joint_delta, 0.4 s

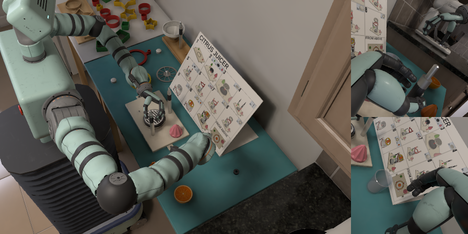R joints -12 106 -1 113 132 -40 -26, 393 -397 992, 0 1 -100, 76 65 0, 65, tips 12 0 104, 17 78 106, 4 78 105. L joints 58 30 -83 97 -4 10 136, 326 -143 928, -60 -77 -22, -79 61 0, 26, tips 12 -20 104, 18 -58 105, 4 -59 105. Torso joints 282. Base. Camera 33 -878 1999, 28 52 -81, 88 -48 -1

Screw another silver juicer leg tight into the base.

R501500499499500499500499t500500500m500501501 L352486593600515263498501t500500500i500500500m500501500 B500500500
